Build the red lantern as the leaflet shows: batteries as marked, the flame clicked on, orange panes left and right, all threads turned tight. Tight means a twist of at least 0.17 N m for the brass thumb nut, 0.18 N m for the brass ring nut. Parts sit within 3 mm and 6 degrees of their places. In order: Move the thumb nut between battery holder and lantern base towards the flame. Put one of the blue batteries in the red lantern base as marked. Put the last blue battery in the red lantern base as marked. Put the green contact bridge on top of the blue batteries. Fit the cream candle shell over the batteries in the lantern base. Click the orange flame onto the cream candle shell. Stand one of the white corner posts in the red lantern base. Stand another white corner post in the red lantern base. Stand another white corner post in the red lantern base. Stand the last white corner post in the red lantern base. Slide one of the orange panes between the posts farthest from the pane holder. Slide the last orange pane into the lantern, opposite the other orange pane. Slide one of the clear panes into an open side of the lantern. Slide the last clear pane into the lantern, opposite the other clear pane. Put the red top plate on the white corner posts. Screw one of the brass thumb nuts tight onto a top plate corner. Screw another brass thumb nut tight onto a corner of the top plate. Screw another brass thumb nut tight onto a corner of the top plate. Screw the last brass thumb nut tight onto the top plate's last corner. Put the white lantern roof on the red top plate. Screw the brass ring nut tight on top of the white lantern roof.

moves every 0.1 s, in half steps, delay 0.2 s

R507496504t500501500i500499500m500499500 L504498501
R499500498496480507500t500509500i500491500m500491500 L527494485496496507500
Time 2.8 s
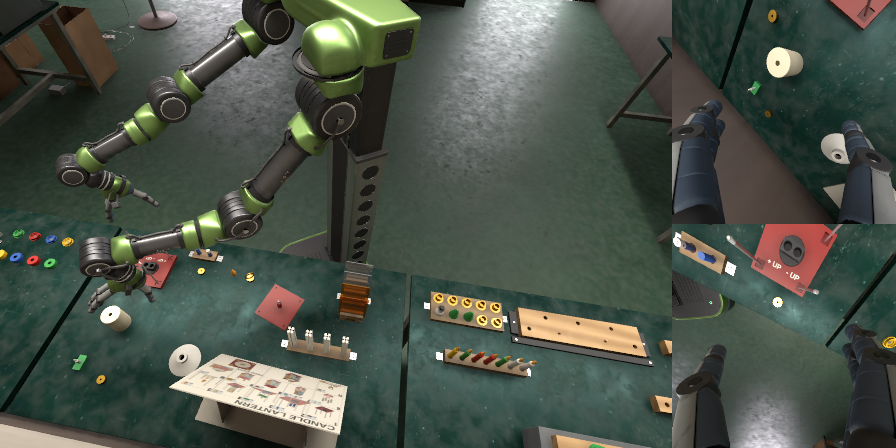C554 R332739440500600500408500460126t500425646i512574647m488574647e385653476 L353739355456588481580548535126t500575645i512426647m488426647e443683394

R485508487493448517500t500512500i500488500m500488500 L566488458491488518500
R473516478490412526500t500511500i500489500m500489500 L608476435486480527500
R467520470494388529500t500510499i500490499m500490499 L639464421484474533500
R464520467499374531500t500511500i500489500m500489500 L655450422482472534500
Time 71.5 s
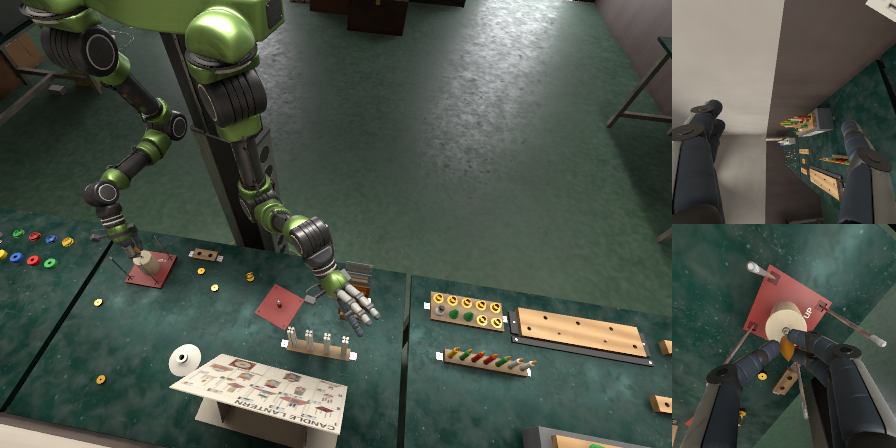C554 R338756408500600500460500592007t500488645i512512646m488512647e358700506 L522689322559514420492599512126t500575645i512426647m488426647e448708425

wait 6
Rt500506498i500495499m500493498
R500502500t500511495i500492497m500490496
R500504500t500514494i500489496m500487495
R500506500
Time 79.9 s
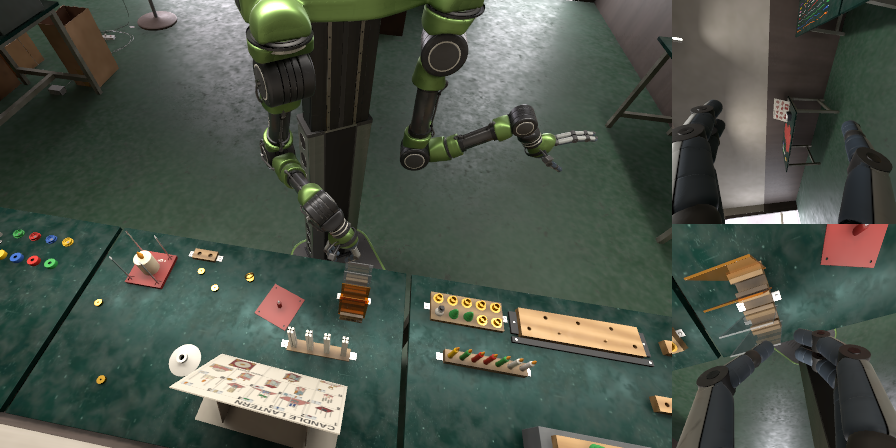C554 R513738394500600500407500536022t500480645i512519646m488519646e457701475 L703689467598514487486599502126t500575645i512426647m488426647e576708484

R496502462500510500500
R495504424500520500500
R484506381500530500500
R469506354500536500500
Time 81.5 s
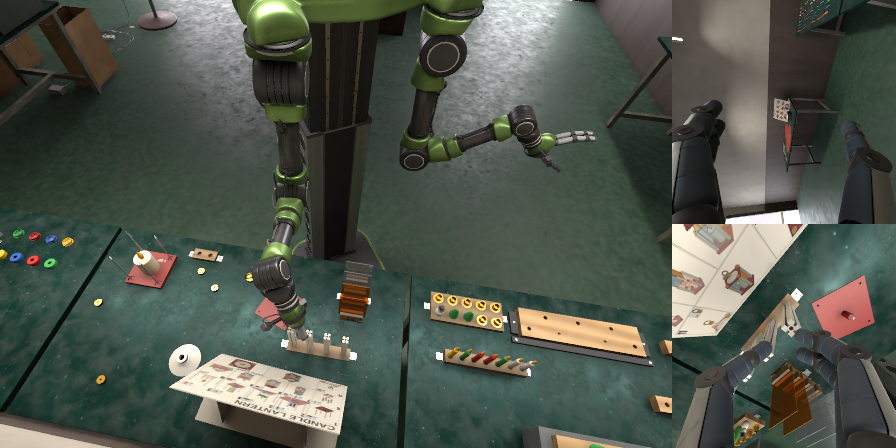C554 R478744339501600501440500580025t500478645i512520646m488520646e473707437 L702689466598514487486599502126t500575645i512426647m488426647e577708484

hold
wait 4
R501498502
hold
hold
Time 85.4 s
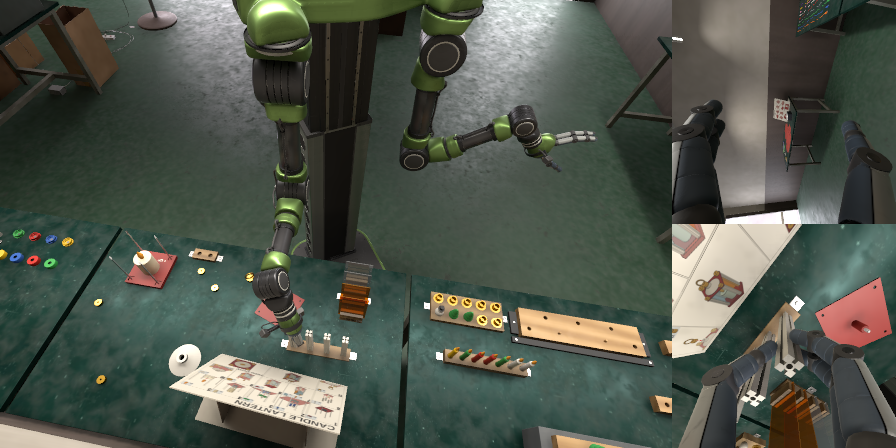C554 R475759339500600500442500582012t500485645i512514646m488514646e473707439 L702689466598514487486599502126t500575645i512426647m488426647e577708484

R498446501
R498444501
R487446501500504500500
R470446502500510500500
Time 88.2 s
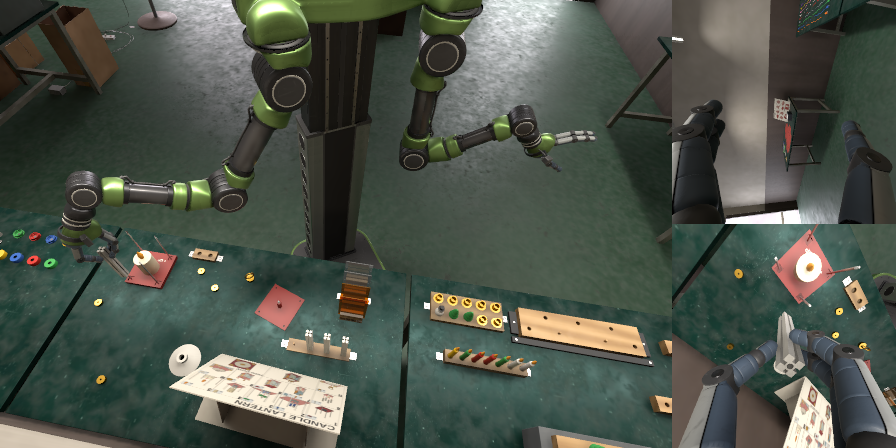C554 R338715383501600499572500569012t500485645i512514646m488514646e427693424 L702689466598514487486599502126t500575645i512426647m488426647e577708484

R438502551
R467504528499508502500
hold
Rt500506498i500493497
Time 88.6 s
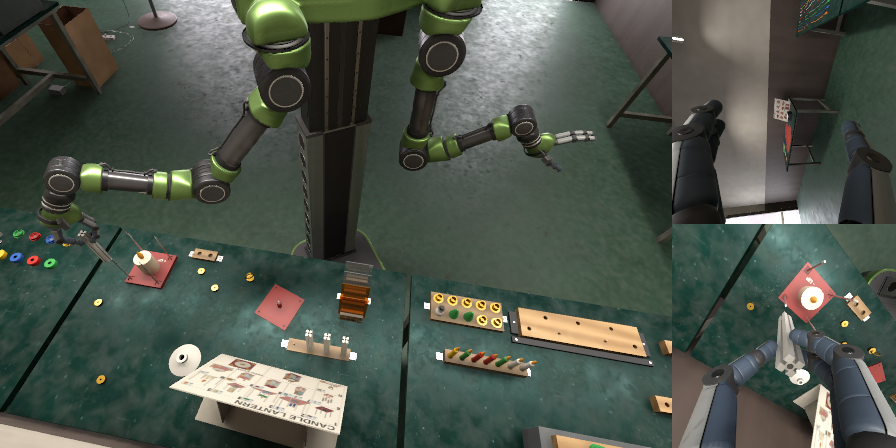C554 R323714394501600500580499560012t500485645i512514646m488514646e416687427 L702689466598514487486599502126t500575645i512426647m488426647e577708484

hold
hold
hold
hold
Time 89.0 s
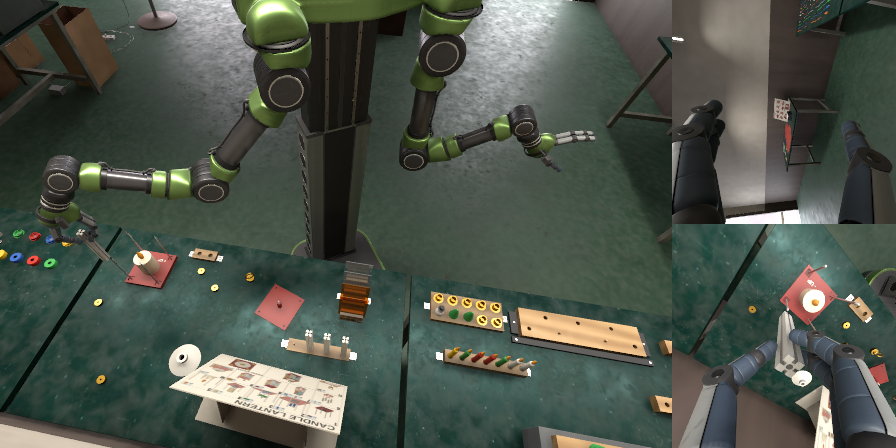C554 R322714395500600500581500559012t500485645i512514646m488514646e415686427 L702689466598514487486599502126t500575645i512426647m488426647e577708484

hold
R504498501
hold
hold
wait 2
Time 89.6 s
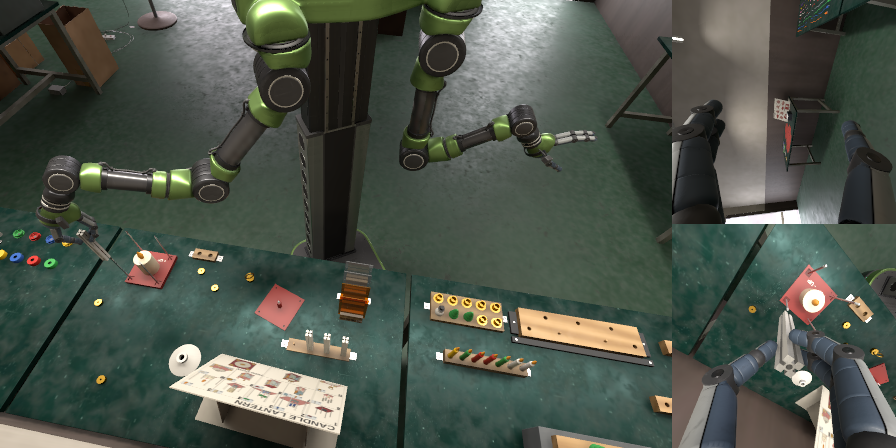C554 R323715394500600500581500559012t500485645i512514646m488514646e415686427 L702689466598514487486599502126t500575645i512426647m488426647e577708484

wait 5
R498496514501504498500
R495496526499506498500
R493496525499506498500
hold
hold
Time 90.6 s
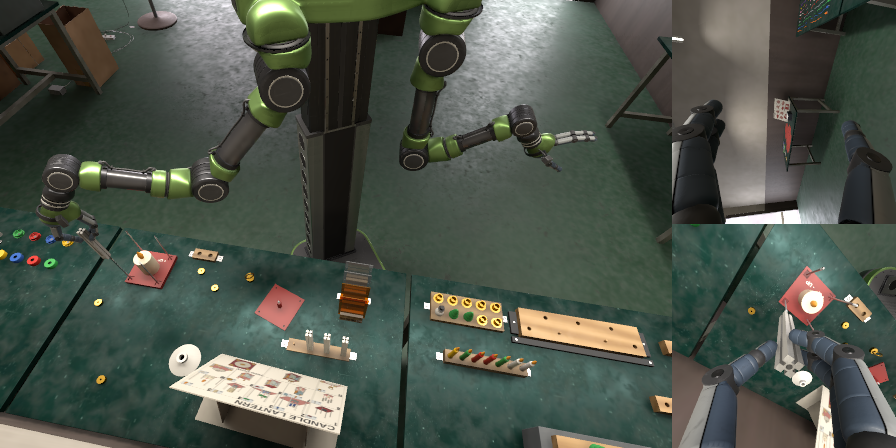C554 R322714396501600499582500557012t500485645i512514646m488514646e415686428 L702689466598514487486599502126t500575645i512426647m488426647e577708484

hold
hold
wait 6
R503500503
R503504503
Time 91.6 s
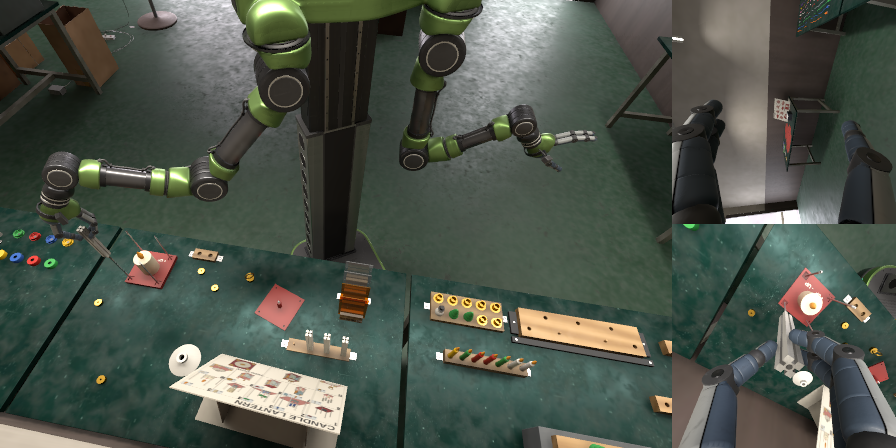C554 R321714398501600499583499556012t500485645i512514646m488514646e414686428 L702689466598514487486599502126t500575645i512426647m488426647e577708484

R503508503
R501510502
R501510502
R502510501
R504510501
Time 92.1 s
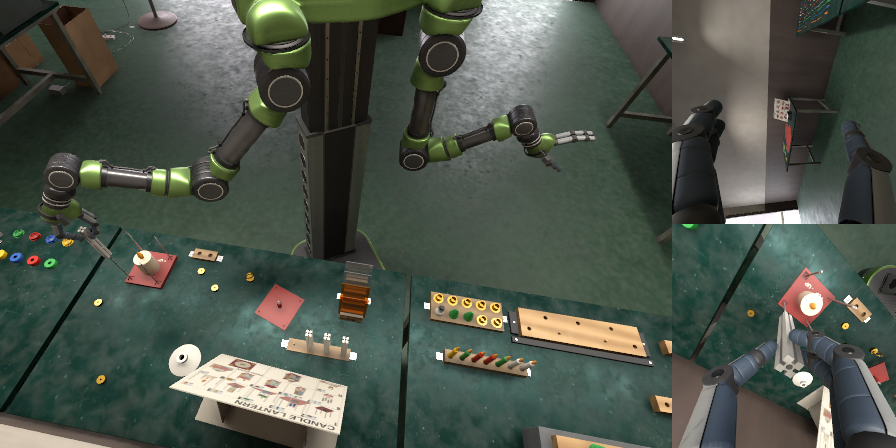C554 R322716398501600499583499556012t500485645i512514646m488514646e415686428 L702689466598514487486599502126t500575645i512426647m488426647e577708484

R502510501
R501510502
R501510502
hold
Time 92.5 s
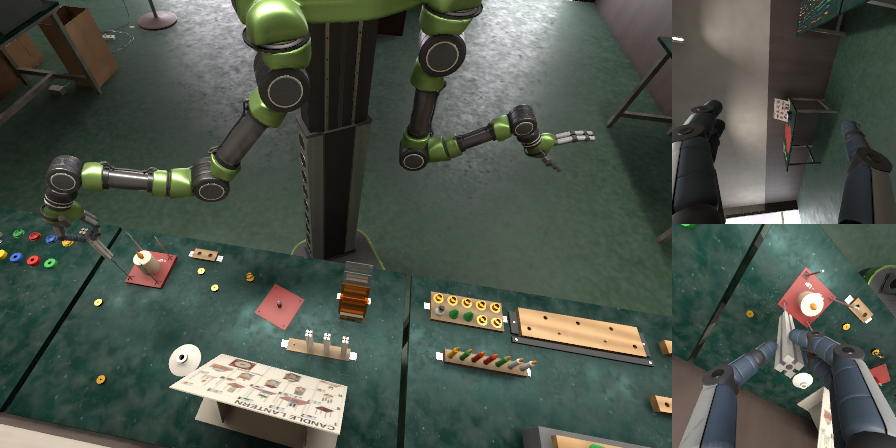C554 R322717398502600499583499556012t500485645i512514646m488514646e415686429 L702689466598514487486599502126t500575645i512426647m488426647e577708484

hold
hold
hold
R502516501
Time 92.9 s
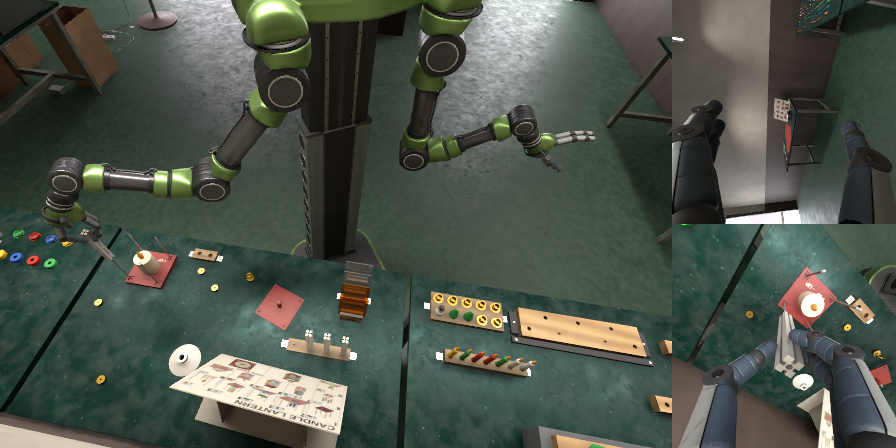C554 R322719398502600499583499556012t500485645i512514646m488514646e416687429 L702689466598514487486599502126t500575645i512426647m488426647e577708484

R502536501
R502562501
R501582502
R501600502
R503610503500502500500
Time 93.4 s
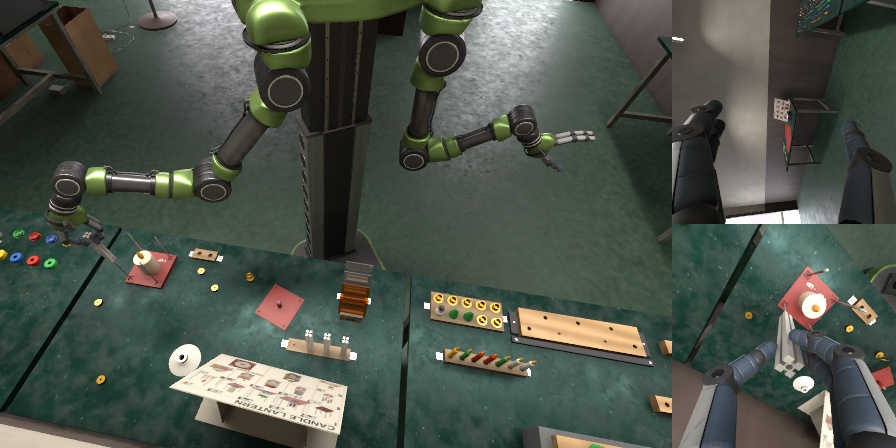C554 R322722398502600499583499556012t500485645i512514646m488514646e417687429 L702689466598514487486599502126t500575645i512426647m488426647e577708484

R501612502
R503610503
R504596501
R504580501
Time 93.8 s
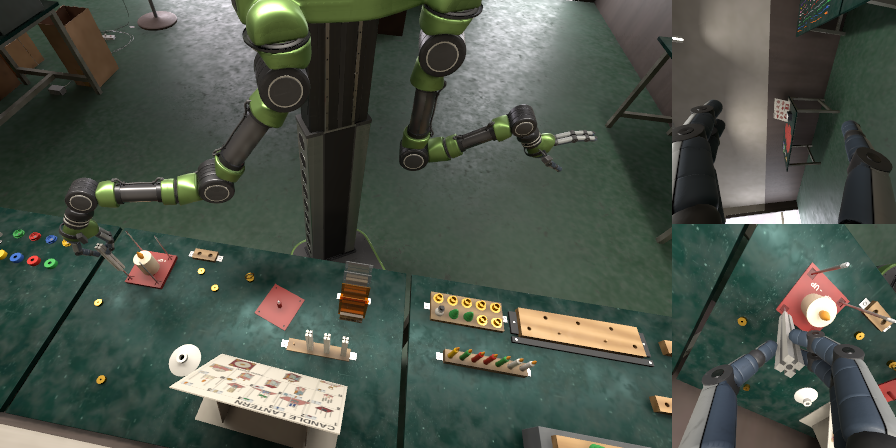C554 R322740398502600499583499556012t500485645i512514646m488514646e419689429 L702689466598514487486599502126t500575645i512426647m488426647e577708484

R502560501
R501546502i500494499m500494498
R501528502
hold
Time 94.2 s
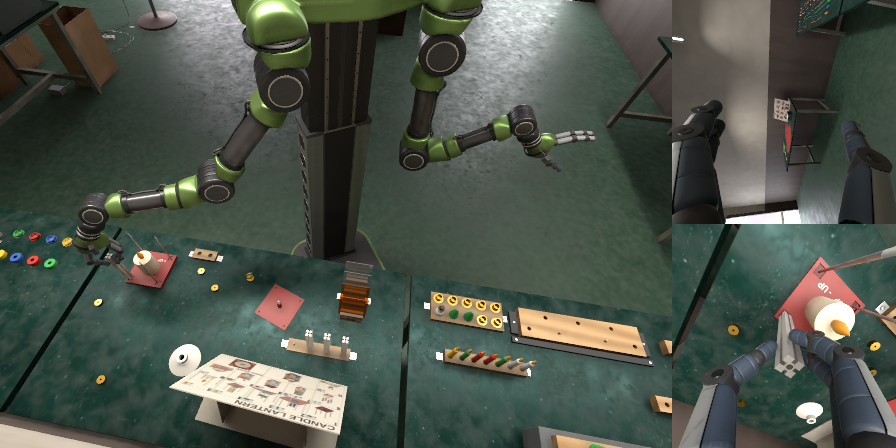C554 R322755398502600499583499556012t500485645i512514646m488514646e418689429 L702689466598514487486599502126t500575645i512426647m488426647e577708484

hold
hold
hold
Rt500503499i500497499m500497499
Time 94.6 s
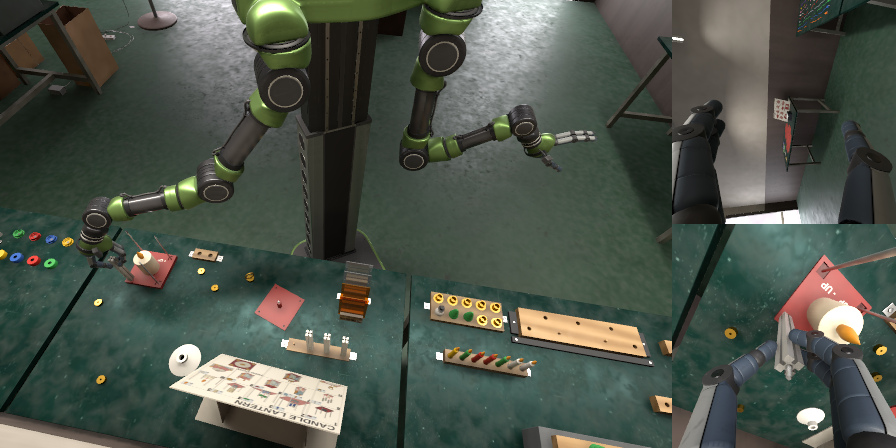C554 R322758398502600499583499556012t500485645i512514647m488514646e418688429 L702689466598514487486599502126t500575645i512426647m488426647e577707484

Rt500501500i500500501m500501500
Rt500499500i500502500m500502500
Rt500497500i500503500m500503500
Rt500496500i500504500m500504500
Ri500504500
Ri500504500
Rt500499500m500502500
R502488501t500499500
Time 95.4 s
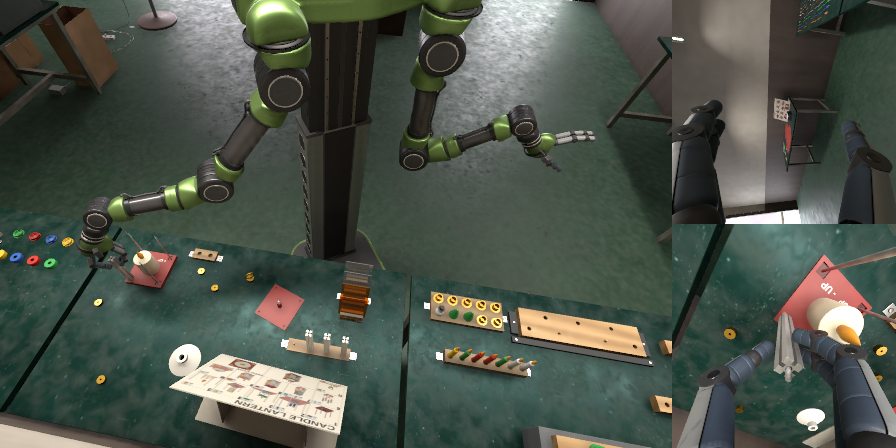C554 R322758398502600499583499556020t500481645i512518647m488518646e418689429 L702689466598514487486599502126t500575645i512426647m488426647e577708484

R502474501t500499500
R502460501
R502452501t500499500
R506442500500498500500
R516432496
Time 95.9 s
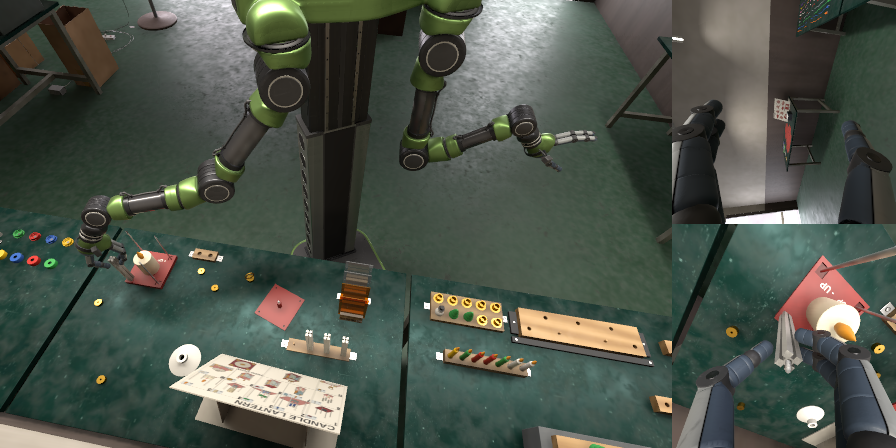C554 R322755398502600499583499556024t500479645i512520647m488520646e419689429 L702689466598514487486599502126t500575645i512426647m488426647e577708484

R543424487498494499500
R583420472500488500500
R620432457500480500500
R650452447500474500500
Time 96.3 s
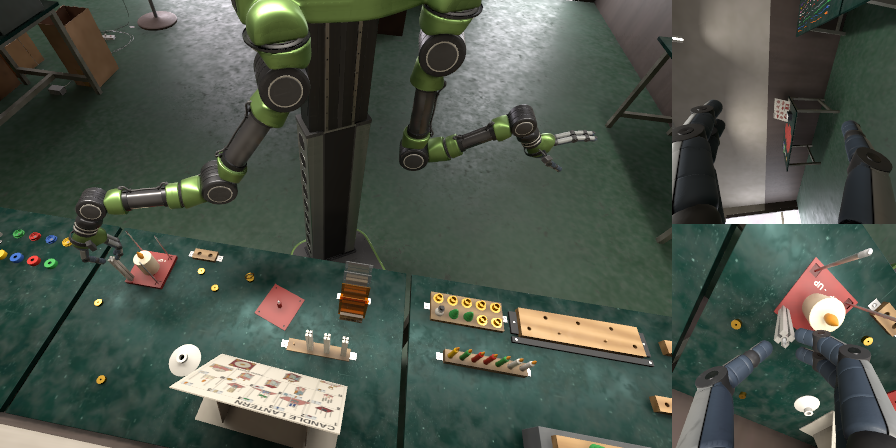C554 R324746397501600499582499557024t500478645i512520647m488520646e421691429 L702689466598514487486599502126t500575645i512426647m488426647e577708484

R666474441501470498500
R673490439501468498500
R676500438501466498500
R676504438500464500500
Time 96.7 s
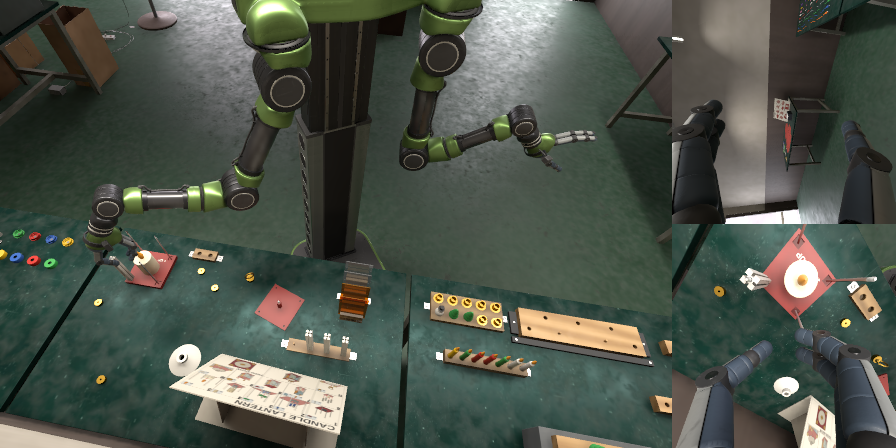C554 R344737389501600499575500566024t500478645i512520647m488520646e436699430 L702689466598514487486599502126t500575645i512426647m488426647e577708484

R675506440498460499500
R675506440499458498500
R675506440499454498500
R674506437501452498500
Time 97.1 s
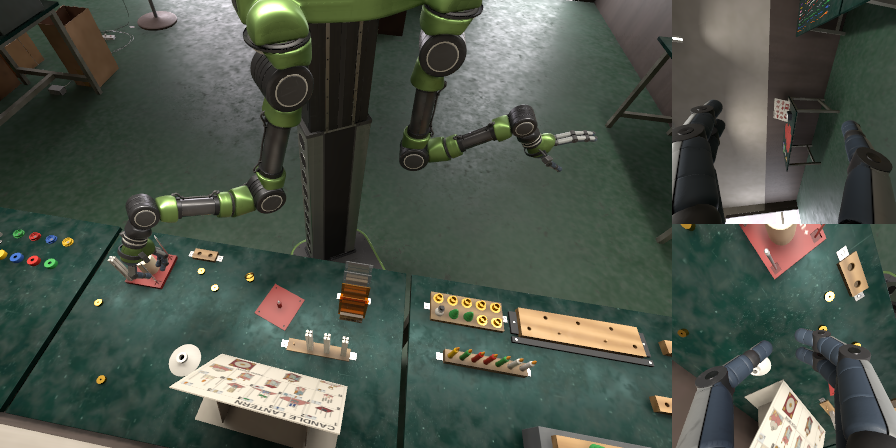C554 R372737379500600500561500579024t500478645i512520647m488520646e455705433 L702689466598514487486599502126t500575645i512426647m488426647e577708484

R674506437500450500500
R674508437498448499500
R674508437498444499500
R674508437499442498500
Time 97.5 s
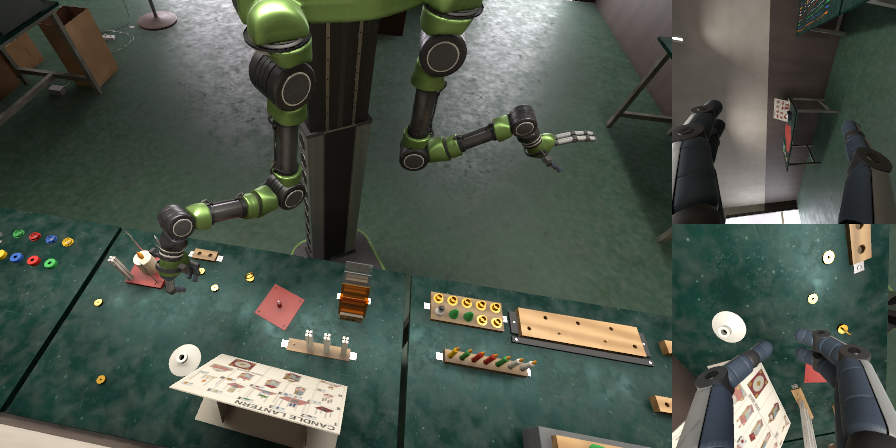C554 R399738369500600500539500592024t500478645i512520647m488520646e468707439 L702689466598514487486599502126t500575645i512426647m488426647e577708484

R674506437499440498500
R674506437499438498500
R675506440501438498500
R676506438501438498500
